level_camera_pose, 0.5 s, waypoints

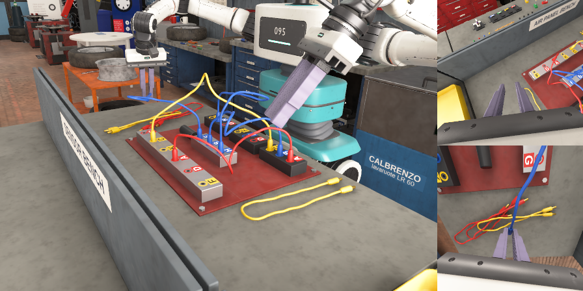R -252 351 1233, -8 97 24, -94 0 -33, 13. L 105 209 603, -56 83 -8, -13 0 99, 30. Base. Camera 1342, 0 41 91, 100 -1 0
R437588558492597524406500467013 L526552401444583492487500599030 B500500500

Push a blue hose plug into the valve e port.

R437588558492597524406500467000
